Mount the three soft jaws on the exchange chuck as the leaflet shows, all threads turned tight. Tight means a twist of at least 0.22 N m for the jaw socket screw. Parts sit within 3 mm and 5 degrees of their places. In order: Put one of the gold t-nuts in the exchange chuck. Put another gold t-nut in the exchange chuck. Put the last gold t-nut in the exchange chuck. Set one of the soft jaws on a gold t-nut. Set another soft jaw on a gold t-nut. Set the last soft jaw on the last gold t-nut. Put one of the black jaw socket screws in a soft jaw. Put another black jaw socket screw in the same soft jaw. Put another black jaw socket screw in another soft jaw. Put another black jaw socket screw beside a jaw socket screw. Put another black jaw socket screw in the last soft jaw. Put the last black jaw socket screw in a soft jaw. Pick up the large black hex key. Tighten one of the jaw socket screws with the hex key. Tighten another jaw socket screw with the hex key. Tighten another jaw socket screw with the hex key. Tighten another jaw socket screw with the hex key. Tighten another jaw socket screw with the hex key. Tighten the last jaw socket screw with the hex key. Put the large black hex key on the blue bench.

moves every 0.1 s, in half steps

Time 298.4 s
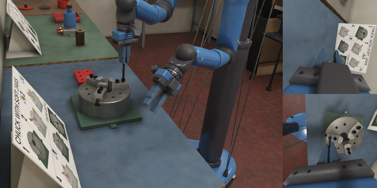C529 R490617526500600500432500427007e529580592 L515631462448564444433428480030e598612553

R500498500500386500500
R500500500500388500500
R500498500500388500500
R500498500500386500500
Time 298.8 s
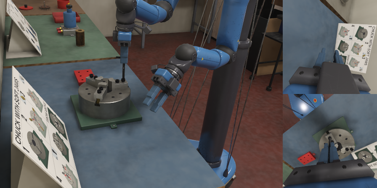C529 R490617526500600500512500401007e529580592 L515631462448564444433428480030e598612553

R500500500500388500500
R500500502500388500500
R500498502500386500500
R500498500500386500500
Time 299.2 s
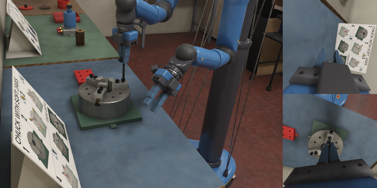C529 R490617526500600500583500445007e529580592 L515631462448564444433428480030e598612553

R500500500500386500500
R500500500500388500500
R502498500500388500500
R502498500500388500500
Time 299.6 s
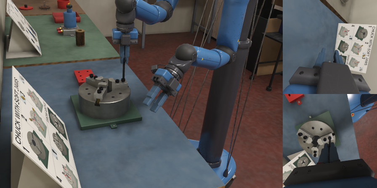C529 R490617526501600500596499527007e528580592 L515631462448564444433428480030e598612553

R500500500500388500500
R500500500498386500500
R500498500498386500500
R500498500500388502500
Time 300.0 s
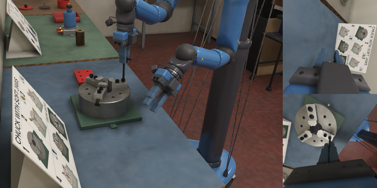C529 R490617526500600500541500591007e528580592 L515631462448564444433428480030e598612553

R500498500500388502500
R502500500500394500500
R500500500500424500500
R500500500500460500500
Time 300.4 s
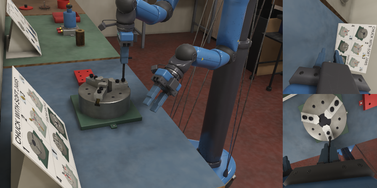C529 R490618525500600500476500597007e529580592 L515631462448564444433428480030e598612553

R500502502500484500500
R500506502
R500508500
R500506500
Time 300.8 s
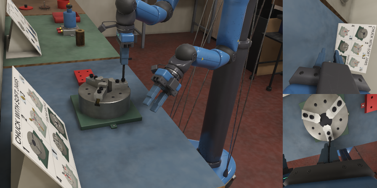C529 R490619526500600500473500596007e529580592 L515631462448564444433428480030e598612553

hold
hold
hold
R500500500500546500500
R500502500500594500500
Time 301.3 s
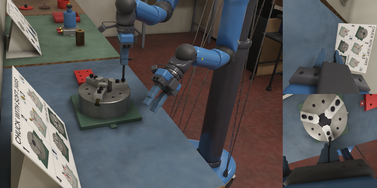C529 R490619526500600500487500599007e529580592 L515631462448564444433428480030e598612553

R500502500500610500500
R500502500500610500500
R500502500500610500500
R500500500500610500500
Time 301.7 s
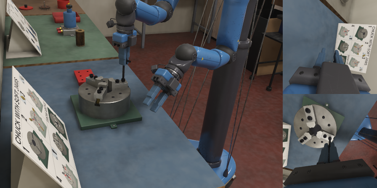C529 R490619526500600500565500576007e529580592 L515631463448564444433428480030e598612553

R500500502500610500500
R500500502500612500500
R502500500500610500500
R502500500500610500500
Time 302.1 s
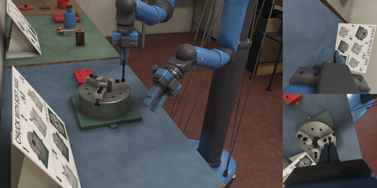C529 R490620526500600500600500502007e529581593 L515631462448564444433428480030e598612553

R502500500500610500500
R500500500500610498500
R500500500500610498500
R502500502500610500500
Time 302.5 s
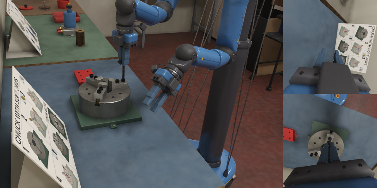C529 R490620526500600500567500426007e529580592 L515631462448564444433428480030e598612553

R502500500500610500500
R502500500500612500500
R502500500498612498500
R502500500498610498500
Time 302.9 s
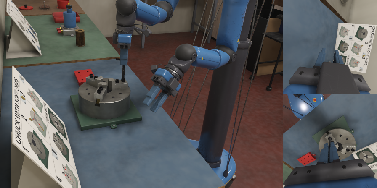C529 R490620526500600500489500401007e529581593 L515631462448564444433428480030e598612553

R502500500500610498500
R502500500500604500500
R502498500500564500500
R502494500
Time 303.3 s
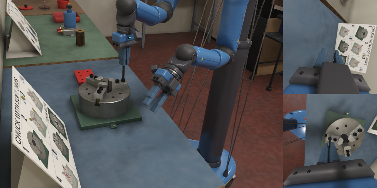C529 R490620526500600500430500429007e529581593 L515631462448564444433428480030e598612553

R500490500
R500486500500494498500
R502490500500456500500
R500496500500412500500
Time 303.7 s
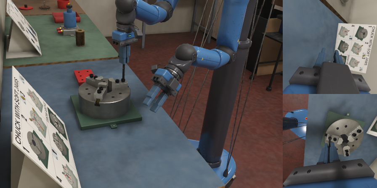C529 R490618526500600500438500421007e529580592 L515631462448564444433428480030e598612553

R500498500500394500500
R500498500500392500500
R500500502500394500500
R500500502500392500500
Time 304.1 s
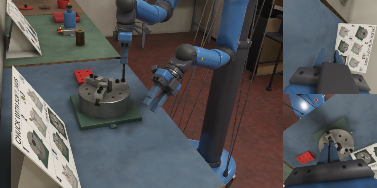C529 R490618526500600500505500400007e529580592 L515631462448564444433428480030e598612553

R500498500500392500500
R500498500500392500500
R500500500500392500500
R500500500500392500500
